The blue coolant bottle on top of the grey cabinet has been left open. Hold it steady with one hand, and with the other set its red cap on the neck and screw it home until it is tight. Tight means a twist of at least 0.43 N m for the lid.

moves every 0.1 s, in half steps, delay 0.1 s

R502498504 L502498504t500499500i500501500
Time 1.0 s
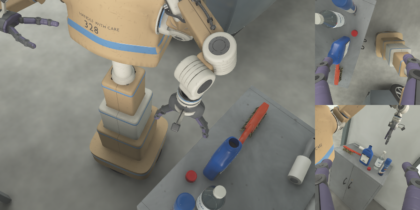C560 R416659403595516475480471407126t500426646i500574647e337690455 L523675334500600500408500538126t500575646i500426647e520611392

L510504512498500502500t500488500i500512500
L525510525496500506500i500512500e482492516
L545518535494500508500t500489500i500511500e477490523
L565524542492500510500t500493500i500511500e485488524
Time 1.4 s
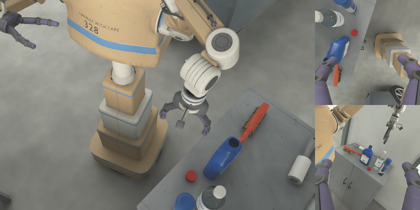C560 R416659403595516475480471407126t500426646i500574647e337691455 L527677336497600498408498538110t500563646i500437647e518610394

L583526540488500510500t500494500i500511500e500492514
L593526533486500510500t500495500i500511500e518496500
L595526523486500510500t500494500i500511500
L596522515484500508500t500493500i500504500
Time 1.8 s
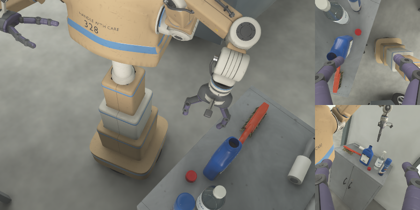C560 R416659404595516475480471407126t500426646i500574647e337691455 L547683344488598487408494538087t500555646i500451647e520608397

L598518509482498506500t500492500i500504500
L600518509482498504500t500492500i500503500
L594520509482498502500t500499500i500509499
L586524506482498502500t500488499i500527495
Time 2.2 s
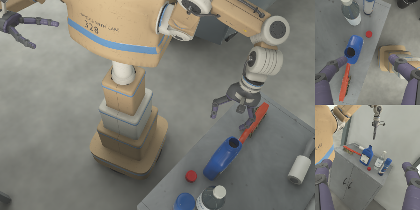C560 R416659403595516475480471407126t500426646i500574647e337691455 L565687344484596476408494538075t500546646i500455647e530608394

L564528506486500500500t500499500i500499500
L538532505490500498500t500497499i500501500
L516524504t500504500i500486502
L502508504
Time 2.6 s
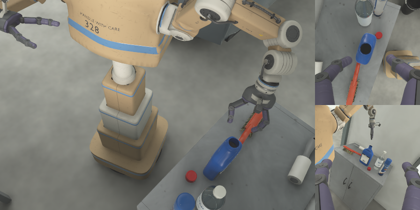C560 R417659403595516475480471407126t500426646i500574647e337690455 L577694344484593467408498538064t500543646i500462646e541612391

hold
hold
hold
hold
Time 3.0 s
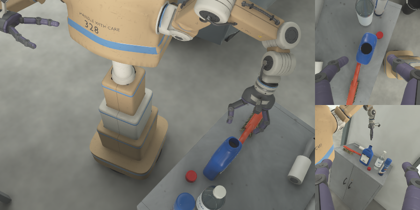C560 R416659403595516475480471407126t500426646i500574647e337690455 L577695345485593467408498538072t500545646i500456647e541612391

hold
L498494504
hold
hold
hold
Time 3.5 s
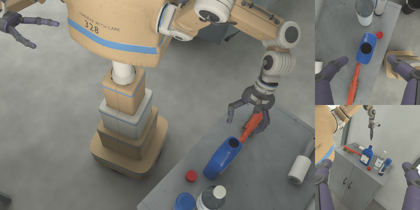C560 R416659403595516475480471407126t500426646i500574647e337690455 L577694345485593467408498538072t500545646i500456647e540612391

L500500504t500499500i500501500
L502518500500502500500
L502540496500504500500
L500562492500506498500
L498570488500506498500
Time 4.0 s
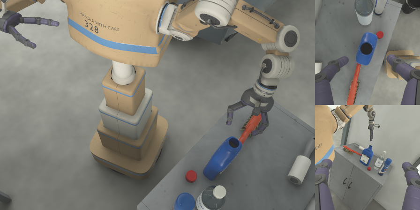C560 R416659404595516475480471407126t500426646i500574647e337690455 L577700344484593468408498540070t500544646i500457647e542615386

L496562490
L496544492500502498500
L496520498
hold
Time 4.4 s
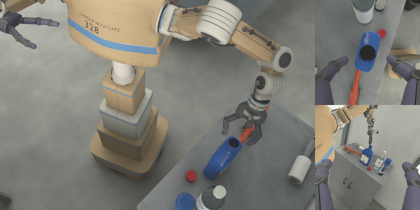C560 R417659403595516475480471407126t500426646i500574647e337690455 L576713341484594469409499543070t500544646i500457647e543621380

hold
L500496504
L500498502t500494500i500506500
R500498502 L498508498t500488500i500512500
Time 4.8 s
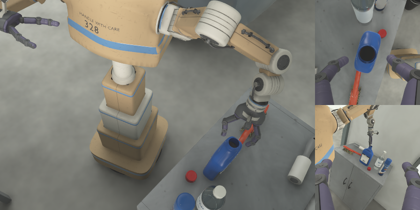C560 R416659403595516475480471407126t500426646i500574647e337691455 L576713341484594469409499542070t500544646i500457647e542621380

L496518496t500488500i500512500
L496522496t500488500i500512500
L496520496t500488500i500513500
L498512500t500488500i500513500
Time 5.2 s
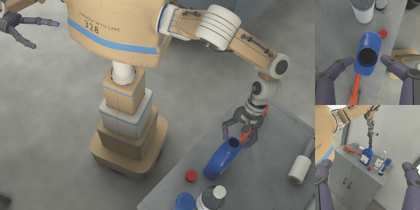C560 R416659403595516475480471407126t500426646i500574647e337690455 L576717340484594469409499542042t500529646i500471647e543624378

Lt500496499i500506498
Lt500485494i500523491
L500498502t500473487i500539479
Lt500466483i500545474
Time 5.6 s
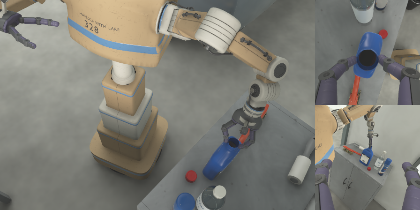C560 R416659403595516475480471407126t500426646i500574647e337690455 L575718340484594469409499542033t500525646i500476646e543624378

hold
Lt500466483i500546473
hold
Lt500467484
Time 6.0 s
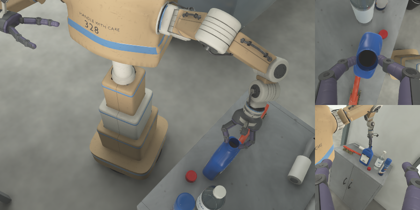C560 R416659403595516475480471407126t500426646i500574647e337690455 L575719339484594469409499542032t500524645i500476646e543624378

hold
hold
hold
hold
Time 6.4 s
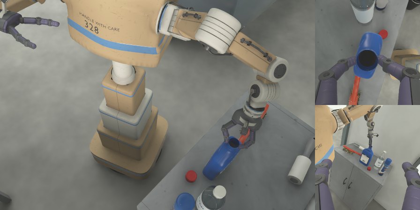C560 R416659403595516475480471407126t500426646i500574647e337690455 L575719339484594469409499542032t500524645i500476646e543624378

hold
hold
R506504500500502500500t500505500i500495500 L500492504
R512514494502502500500 L500490504
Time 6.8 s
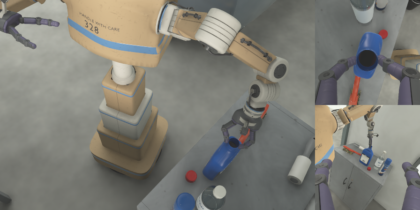C560 R416659403595516475480471407126t500426646i500574647e337690455 L575719339484594469409499542032t500524645i500476646e543624378

R518522488504504500500t500505500i500496500 L498482504
R520530485506506502500 L492472506500502502500
R524536483508508502500t500508502i500486503 L480464507500506500500
R527538481508508500500t500502500i500498500 L468462507500510500500e478478515
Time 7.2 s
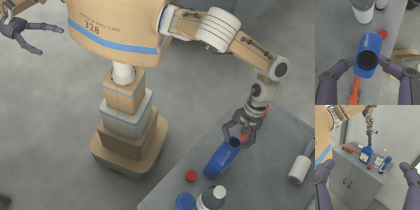C560 R421665399594518472477474406120t500432646i500568647e339694453 L575716339484594469410498543032t500524645i500476646e541622379

R529542479506508500500t500512503i500480503 L456454507500514500500
R531542477506510500500t500497499i500504499 L446454509500518500500
R533542477508510500500i500506498 L434458508500522500500
R533544477508510500500 L422464508500528500500
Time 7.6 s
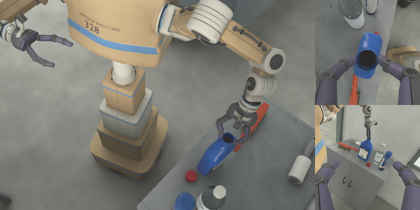C560 R428675393592519467471479407104t500437648i500558649e344700450 L564708340481594471415499553032t500524645i500476646e532617383

R531542477506510500500 L412470506500532502500
R531544477506510498500 L402474505500538502500e448492513
R531542477506510498500 L398480507502540500500e450494515
R531542479506512498500 L398484507502542500500e459488523
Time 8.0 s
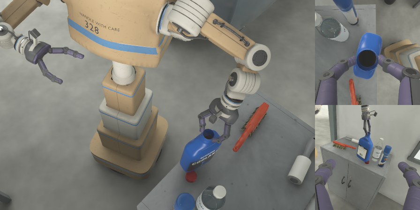C560 R435685387590521462465485408117t500433646i500566647e349706447 L545704341474594477431499573032t500524645i500476646e520615386

R531544479506512498500 L396482505500546502500e463490523
R531542479506512498500 L400480505500546502500e464498515
R533544477506512498500 L400476507500548502500e462502511
R531544477504512496500 L404474509500548502500e476496515
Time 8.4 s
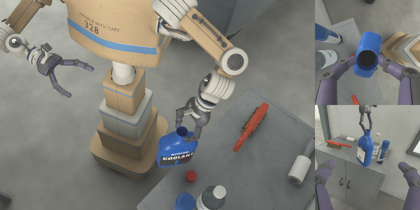C560 R442695381587521456457489410117t500433646i500566647e356713446 L523702342469594487459499591032t500524645i500476646e511614390

R531544477504512496500 L408472512498548502500e488492518
R533542479504512496500 L410468514498548502500e488494514
R533542479504512496500 L418470514500546502500e488502506
R531544477504512496500 L426474514500544502500e492504500
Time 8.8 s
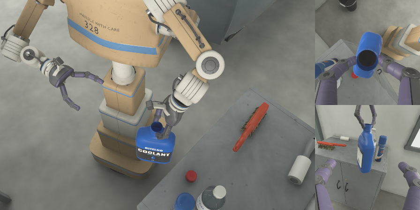C560 R449705375584520449450494414117t500433646i500566647e364721447 L503697344466594499494499600032t500524645i500476646e506613394

R533544477502510494500 L434478516500538502500e500502498
R533542477502510494500 L444480514500534502500e506498498
R533542479502510496500 L458486515500526502500e506502494
R533538481502508496500 L468490513500520502500e502504492
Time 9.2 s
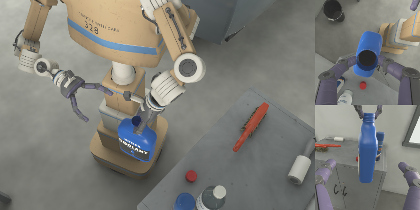C560 R456714369581518444443498418117t500433646i500566647e373728449 L489694347466594509522499598032t500524645i500476646e505613395

R528532483 L478494509500514502500e500506490
R524526485500504498500 L486496508500510502500e500506490
R518520488 L492498506e502506492
R512512494 L496496506500502500500e504504494
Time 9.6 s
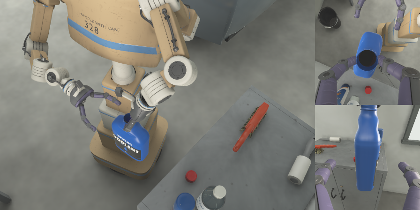C560 R462722364579518441440500420117t500433646i500566647e379730449 L485694348467594512531499595032t500524645i500476646e504614394

R506504500 Le504502494
hold
hold
hold
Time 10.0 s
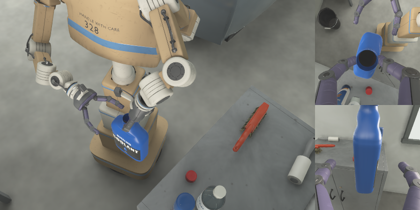C560 R463723363579517441440500420117t500433646i500566647e380731449 L484695348467594512532499595032t500524645i500476646e504614394

hold
hold
R498494506 L500494506
hold
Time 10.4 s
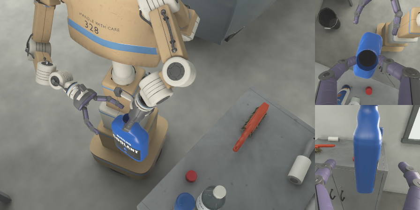C560 R463723363579517441440500420117t500433646i500566647e380731449 L484695348467594512532499595032t500524645i500476646e504614394

hold
hold
hold
Re486490492
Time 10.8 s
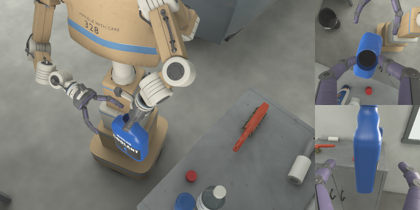C560 R463723364579517441440500420117t500433646i500566647e380731449 L484695348467594512532499595032t500524645i500476646e504614394

Re474484487
R502498500t500509500i500492500e478482485
R516500492t500513500i500488500e502488482
R533504481i500488500
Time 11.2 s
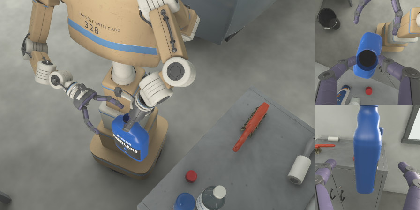C560 R464723363579518441440500420108t500438647i500562647e377728446 L484695348467594512532499595032t500524645i500476646e504614394

R551506467t500507500i500489500
R561510460i500488500
R565512456t500504500i500488500
R565510456t500506500i500488500
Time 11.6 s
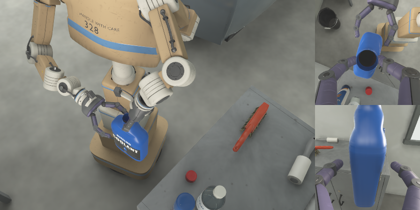C560 R475726355579517441440500420084t500447647i500548647e389726439 L484695348467594512532499595032t500524645i500476646e504614394

R553508465t500508500i500488500
R541504473t500508500i500488500
R526502485t500508500i500488500
R516500492t500498500i500498500
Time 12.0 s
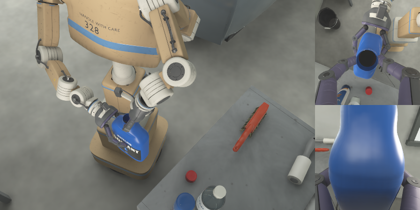C560 R486728347579517441440500420064t500455646i500536647e398722433 L485695348467594512532499595032t500524645i500476646e504614394

R508500498t500511499i500481496
Rt500524496i500465488
Rt500532493i500457482
hold
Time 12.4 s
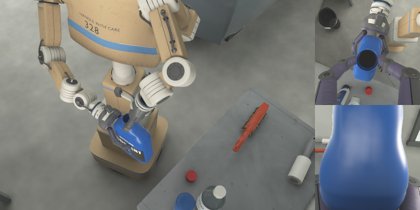C560 R487728346579517441440500420061t500455646i500533646e399721433 L484695348467594512532499595032t500524645i500476646e504614394

Rt500534492i500455481
hold
hold
hold
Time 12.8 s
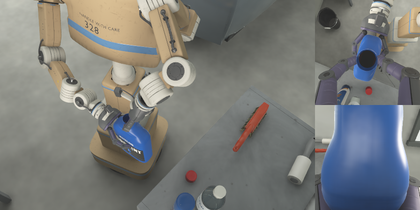C560 R487728346579517441440500420058t500457646i500532646e399721433 L484695348467594512532499595031t500523645i500476646e504614394

hold
hold
hold
hold
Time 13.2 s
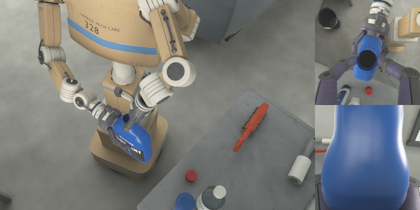C560 R487728346579517441440500420058t500457646i500532646e399721433 L484695348467594512532499595031t500523645i500476646e504614394

hold
hold
hold
L498498506t500478491i500533485
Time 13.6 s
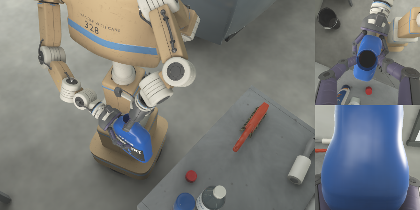C560 R487728346579517441440500420058t500457646i500532646e399721433 L484695348467594512532499595031t500523645i500476646e504614394

Lt500495499i500509498
Lt500501500i500499500
Lt500503500i500497500
Lt500506500i500494500
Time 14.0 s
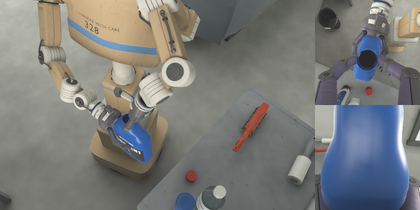C560 R487729346579518441440500420059t500457646i500532646e399721433 L484695348467594512532499595035t500526646i500474647e504614394

Lt500511500i500490500
hold
Lt500505500i500495500
hold
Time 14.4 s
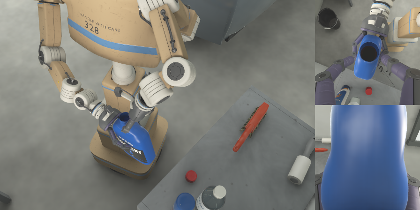C560 R488729346579518441440500420059t500457646i500533646e400721433 L484695348467594512532499595054t500536646i500465647e504614394

hold
hold
hold
hold
